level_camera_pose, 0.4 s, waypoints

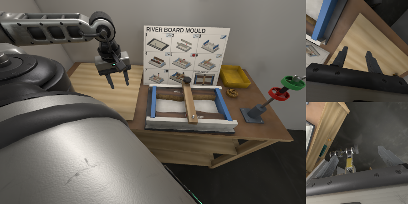R 433 224 -43, 0 100 0, 70 0 -71, 110. L -138 333 358, 0 100 0, -94 0 -33, 50. Base. Head 45 52. Camera 485, 0 79 62, 100 0 0
R608556239500600500570500429110 L465583339500600500406500467050 B500500500 E500500

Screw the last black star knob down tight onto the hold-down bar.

L429592347500600500425500434050
